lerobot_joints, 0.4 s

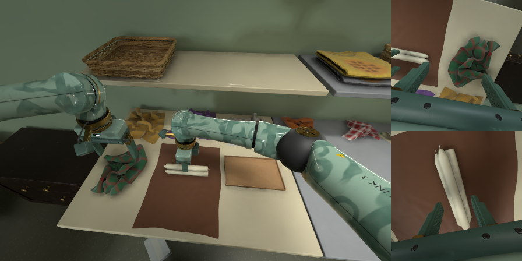R joints 77 -4 -94 67 103 -96 15, 460 75 888, 1 1 -100, 100 -4 1, 53. L joints 100 64 -98 125 120 -103 93, 387 272 1026, 2 1 -100, 1 100 1, 99. Torso joints 368. Base. Head 6 46. Camera 136 8 1406, 69 7 -72, 10 -100 0
{"right_j1.pos": 77.5, "right_j2.pos": -4.1, "right_j3.pos": -93.9, "right_j4.pos": 67.3, "right_j5.pos": 102.7, "right_j6.pos": -95.8, "right_j7.pos": 14.5, "right_grip.pos": 48, "left_j1.pos": 100.0, "left_j2.pos": 63.6, "left_j3.pos": -97.8, "left_j4.pos": 125.1, "left_j5.pos": 120.4, "left_j6.pos": -103.2, "left_j7.pos": 93.3, "left_grip.pos": 90, "t1.pos": 367.8, "forward.pos": 0.0, "left.pos": 0.0, "turn_left.pos": 0.0, "pan.pos": 5.6, "tilt.pos": 45.8}

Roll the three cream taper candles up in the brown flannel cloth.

{"right_j1.pos": 77.5, "right_j2.pos": -0.9, "right_j3.pos": -93.9, "right_j4.pos": 70.3, "right_j5.pos": 98.7, "right_j6.pos": -91.7, "right_j7.pos": 24.5, "right_grip.pos": 46, "left_j1.pos": 95.9, "left_j2.pos": 58.9, "left_j3.pos": -97.1, "left_j4.pos": 121.3, "left_j5.pos": 112.4, "left_j6.pos": -98.2, "left_j7.pos": 92.7, "left_grip.pos": 81, "t1.pos": 367.8, "forward.pos": 0.0, "left.pos": 0.0, "turn_left.pos": 0.0, "pan.pos": 5.6, "tilt.pos": 45.9}
